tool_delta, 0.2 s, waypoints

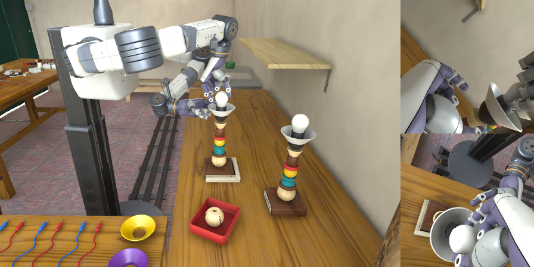R 75 285 849, 47 87 -16, -82 50 28, 23, tips 14 20 124, 15 73 125, 6 44 69, -10 40 61, -21 39 55. L 39 355 903, 60 0 -80, -80 0 -60, 40, tips 15 -9 124, 15 -85 125, 7 -43 74, -10 -40 66, -21 -39 59. Base. Camera 588, 0 45 89, 100 -1 0

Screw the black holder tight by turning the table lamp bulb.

R500500500500556597486t503515497i501486497m500500496r500501496l500500498 L500500500500499500499t500500500i500500500m500500500r500499499l500500499 B500501500
